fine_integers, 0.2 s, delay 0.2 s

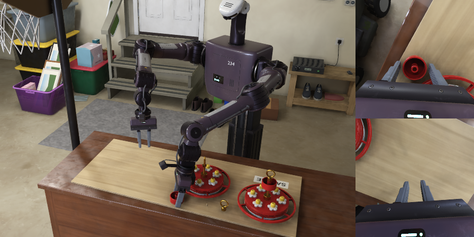R 595 -83 105, 13 16 -98, 77 -64 0, 28. L 687 194 24, 16 -14 -98, -67 -74 0, 68. Base. Camera 1530 945 954, -66 -59 -46, -67 74 1
59453,-8267,10518,-27536,-12852,-2856,2759,68659,19436,2375,28492,-11039,2994,6814,0,0,0

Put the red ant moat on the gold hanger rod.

59437,-8250,10525,-27536,-12854,-2838,2759,68668,19361,2429,28500,-11038,3000,4315,0,2,2
